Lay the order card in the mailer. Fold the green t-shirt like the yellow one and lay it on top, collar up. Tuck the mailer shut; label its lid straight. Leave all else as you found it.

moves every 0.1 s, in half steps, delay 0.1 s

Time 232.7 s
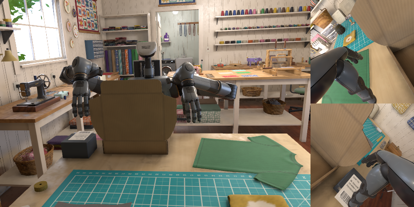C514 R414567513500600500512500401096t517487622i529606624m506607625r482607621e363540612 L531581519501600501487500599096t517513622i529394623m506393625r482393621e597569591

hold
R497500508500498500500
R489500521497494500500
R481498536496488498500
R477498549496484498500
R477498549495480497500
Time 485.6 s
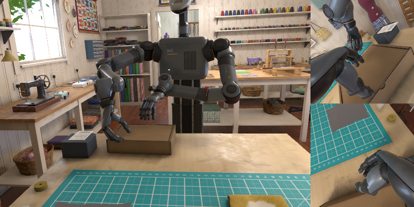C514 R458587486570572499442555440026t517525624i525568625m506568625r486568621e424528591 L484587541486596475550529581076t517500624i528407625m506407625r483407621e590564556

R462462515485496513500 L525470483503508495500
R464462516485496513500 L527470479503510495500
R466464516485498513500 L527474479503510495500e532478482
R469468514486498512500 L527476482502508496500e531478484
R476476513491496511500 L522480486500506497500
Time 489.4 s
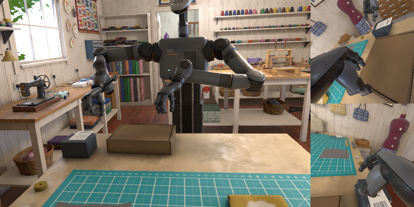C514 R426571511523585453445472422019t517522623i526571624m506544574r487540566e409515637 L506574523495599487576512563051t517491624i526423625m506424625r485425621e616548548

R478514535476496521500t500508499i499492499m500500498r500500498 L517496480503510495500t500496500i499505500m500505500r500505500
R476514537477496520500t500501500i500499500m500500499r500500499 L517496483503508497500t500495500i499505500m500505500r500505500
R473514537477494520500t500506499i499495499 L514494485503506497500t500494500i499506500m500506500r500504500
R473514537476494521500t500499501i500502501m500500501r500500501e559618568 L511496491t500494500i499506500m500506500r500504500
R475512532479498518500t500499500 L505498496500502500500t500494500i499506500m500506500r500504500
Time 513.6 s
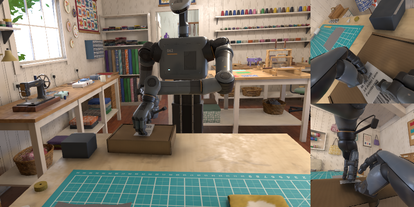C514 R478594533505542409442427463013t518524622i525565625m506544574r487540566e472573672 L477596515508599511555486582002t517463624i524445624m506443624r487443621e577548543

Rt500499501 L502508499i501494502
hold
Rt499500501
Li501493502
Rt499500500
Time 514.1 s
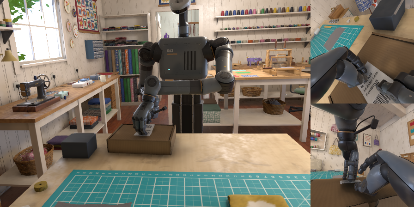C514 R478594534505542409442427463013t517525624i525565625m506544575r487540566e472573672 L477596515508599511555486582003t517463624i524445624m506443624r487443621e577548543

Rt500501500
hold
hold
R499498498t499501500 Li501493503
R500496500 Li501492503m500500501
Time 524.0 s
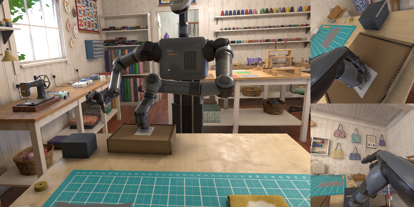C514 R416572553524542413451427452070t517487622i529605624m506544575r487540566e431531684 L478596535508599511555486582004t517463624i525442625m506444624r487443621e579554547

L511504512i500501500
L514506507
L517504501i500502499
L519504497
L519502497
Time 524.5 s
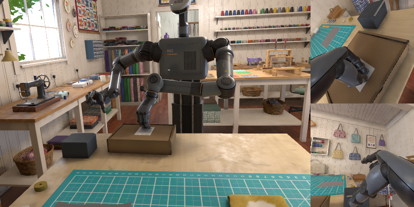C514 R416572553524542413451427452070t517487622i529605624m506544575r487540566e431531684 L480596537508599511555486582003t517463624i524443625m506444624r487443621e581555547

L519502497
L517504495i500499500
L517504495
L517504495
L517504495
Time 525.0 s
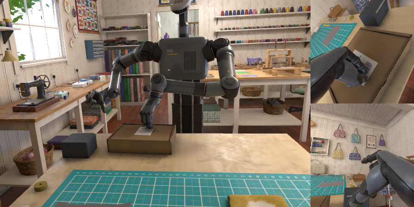C514 R416572553524542413451427452070t517487622i529605624m506544575r487540566e431531684 L485596536508599512555486582002t517463624i524445624m506444624r487443621e585555547

L516504494i500498500
L515504490
L511504488i500497501
L505504485
L500506482m500500501
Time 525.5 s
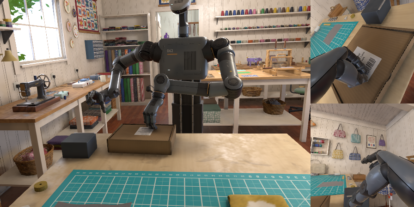C514 R416572553524542413451427452070t517487622i529605624m506544575r487540566e431531684 L488596535508599512555486582002t517463624i524445624m506444624r487443621e589555547

L498506480i500496502
L498506480i500494502m500499501
L498506480
L498506480i501492502m500497501
L498508480i501491503
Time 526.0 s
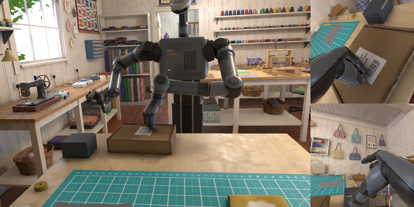C514 R416572553524542413451427452070t517487622i529605624m506544575r487540566e431531684 L488597531508599512555486582000t517463624i524447623m506445624r487443621e589555547

L498508480m500496502
L498506480i501490503
L497508479
L499508477i501490503
L499508477i501489503m500496502
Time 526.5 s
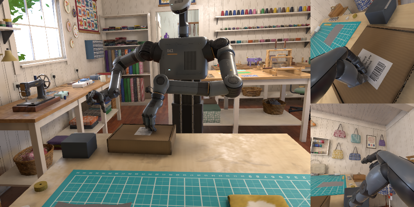C514 R416572553524542413451427452070t517487622i529605624m506544575r487540566e431531684 L487596527508599512556486582001t517463624i524446624m506445624r487443621e588554546

L499508477
L497508479i501489503
L497508479
L497508479
L498510480i501490503m500497501
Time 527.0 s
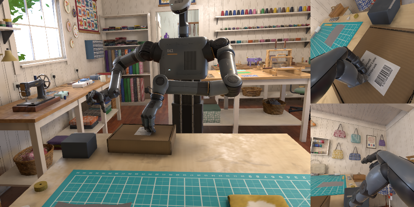C514 R416572553524542413451427452070t517487622i529605624m506544575r487540566e431531684 L486596522508599512556486582003t517463624i524444624m506443625r487443621e587553545

L498508480
L499508477
L499508477
L497508479i501490502
L496508480
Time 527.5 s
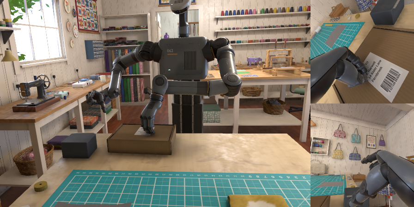C514 R416572553524542413451427452070t517487622i529605624m506544575r487540566e431531684 L486596518508599511556486582004t517463624i524443625m506442625r487443621e586551544

L494508481m500499500
L491508484
L486508491m500499500
L483508496m500501500
L482508500
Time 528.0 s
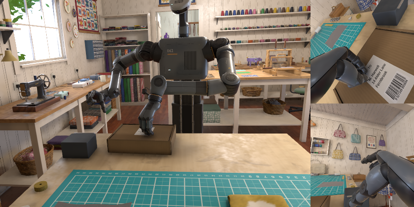C514 R417572553524542413451427452070t517487622i529605624m506544575r487540566e431531684 L484596514508599512555486582004t517463624i524443625m506442625r487443621e583551544

L483506502i501491502
L481506503m500501500
L481506503
L481506503i501493502
L481506503i501494502
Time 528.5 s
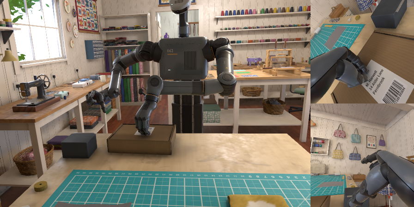C514 R416572553524542413451427452070t517487622i529605624m506544575r487540566e431531684 L480596515508599511555486582004t517463624i525441625m506443625r487443621e579550544

L481506503
L481506506i500495502
L485506510i500495501
L491506514i500496501
L496506517
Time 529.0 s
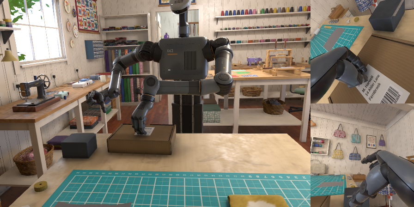C514 R416572553524542413451427452070t517487622i529605624m506544575r487540566e431531684 L476595516508599511555486582005t517463624i525441626m506443625r487443621e575550544

L499506517i500498500
L502506517i500500499
L502506520
L502504517i500502500
L502502514i500502500
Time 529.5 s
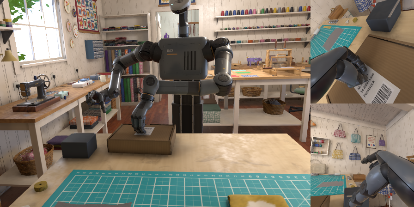C514 R416572553524542413451427452070t517487622i529605624m506544575r487540566e431531684 L475596520508599511555486582005t517463624i525439625m506443625r487443621e576551545

L502504511i500503500
L502504509
Li500502500
hold
Li500501500
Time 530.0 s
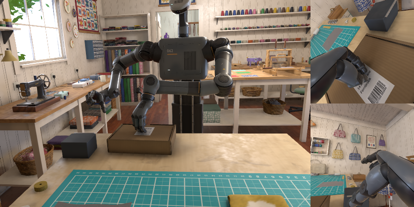C514 R416572553524542413451427452070t517487622i529605624m506544575r487540566e431531684 L476596523508599511555486582003t517463624i524443625m506443625r487443621e576552546

Li500501499
L500498500500500500500t500503500i500498499m500497500r500498500
L501492502t500508500i501492499m500492500r499492500
L503482500t500514500i501485500m500487500r499491500
L504474499497500503500t500517500i502483501m500484500r499487500
L509468498494502502500t500518500i502482501m500482500r499486500
L516468497491504502500t500516500i501485500m500484500r498482500
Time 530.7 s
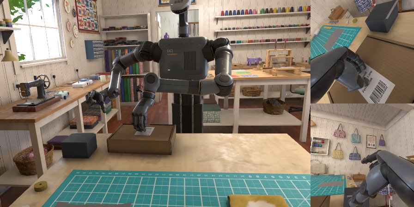C514 R416572553524542413451427452070t517487622i529605624m506544575r487540566e431531684 L476593523507599511555487582029t516476624i526430625m506431625r486433621e577551545

L520470496488504505500
L523472496488504508500
L524474495487506506500
L526476493485506508500
L527478495485506508500
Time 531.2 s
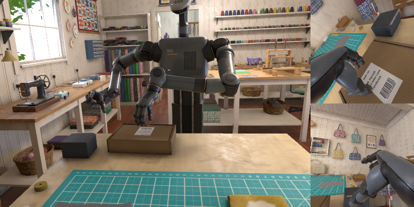C514 R416572553524542413451427452070t517487622i529605624m506544575r487540566e431531684 L481584521503600500559499581060t516491624i527415625m506415625r484415621e585551544

L526480496485506508500
L523480496487506506500
L517484495490504504500
L511490498494502502500
L506496498
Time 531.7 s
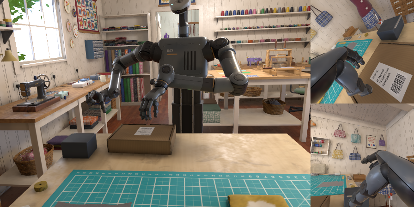C514 R416572553524542413451427452070t517487622i529605624m506544575r487540566e431531684 L487579519496599487563513577060t516492624i527415625m506415625r484415621e594551544

hold
hold
L503500500
L513496499497500503500t500506500i501494500m500495500r499494500
L526492499495498504500t500511500i501489500m500489500r499488500e530496501
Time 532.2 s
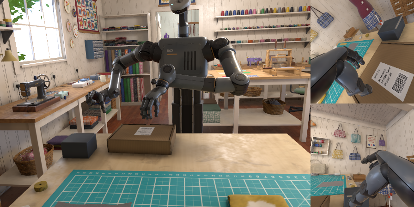C514 R416572553524542413451427452070t517487622i529605624m506544575r487540566e431531684 L488578519496599486563514577060t516492624i527415625m506415625r484415621e595551544

L541486498491496505500t500516499i501485500m500484499r499487500
L550480496490496506500t501516498i501485499m500483500r499484500
L556480497490498506500
L557482495490498506500i500495499m500494500
L556484497490496506500r500498500
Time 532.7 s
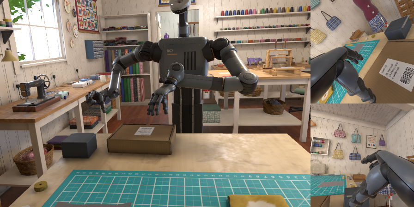C514 R416572553524542413451427452070t517487622i529605624m506544575r487540566e431531684 L499574518491597478560523577096t517511622i529395624m506394625r482395621e607550546

L554486495490496506500
L554486495490496506500e562486523
L558488497490496506500
L558490497490496506500
L558492497490496506500
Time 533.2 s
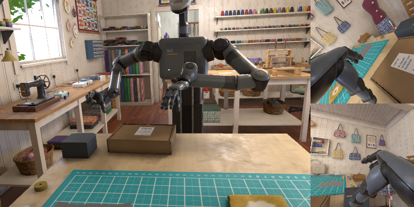C514 R416572553524542413451427452070t517487622i529605624m506544575r487540566e431530684 L514570517486594468556534576096t517513622i529395624m506393625r482393621e624548553

L558492497490496506500
L558492497490498506500
L557492498490498506500e560468541
L557492498490496506500e555464542
L553492496490496506500e549468544
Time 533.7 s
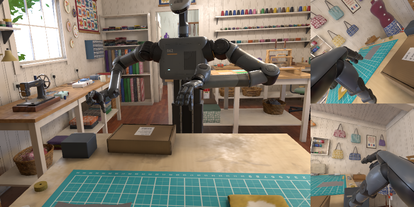C514 R416572553524542413451427452070t517487622i529605624m506544575r487540566e431531684 L529567516481589459551545573096t517513622i529395624m506393625r482393621e641542564

L548494498491496505500e544466541
L538496498493498504500
L526496499495498504500
L513498499
hold
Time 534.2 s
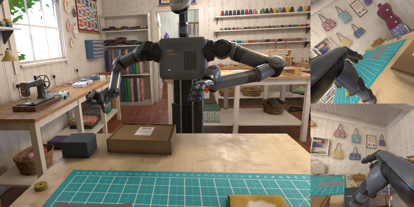C514 R416572553524542413451427452070t517487622i529605624m506544575r487540566e431530684 L541565516478585451547553571096t517513622i529395624m506393625r482393621e651534574

L502500499499500498500
hold
hold
L500500500
hold
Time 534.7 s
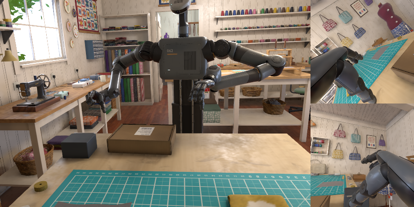C514 R416572553524542413451427452070t517487622i529605624m506544575r487540566e431531684 L541565516478584451547553571096t517513622i529395624m506393625r482393621e652533574

hold
hold
hold
hold
hold
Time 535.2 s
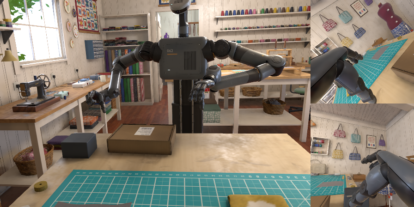C514 R416572553524542413451427452070t517487622i529605624m506544575r487540566e431531684 L541565515478584451547553571096t517513622i529395624m506393625r482393621e651533574

hold
hold
hold
hold
hold
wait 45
done
